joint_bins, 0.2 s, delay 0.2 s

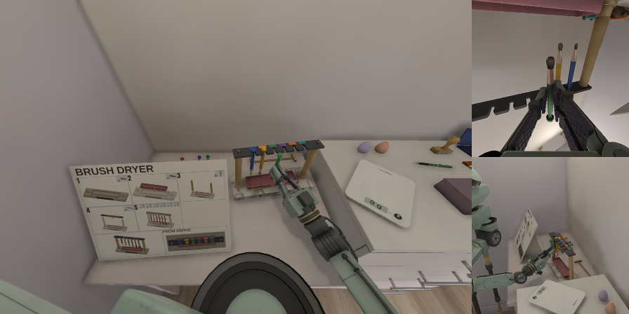R joints 112 80 -118 138 32 31 30, 602 -14 155, 66 70 27, -72 69 -1, 10. Torso joints 612. Base. Camera 234 23 564, 68 20 -71, 28 -96 0

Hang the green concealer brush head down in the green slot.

128 128 128 128 128 128 128 13 128 128 128 128
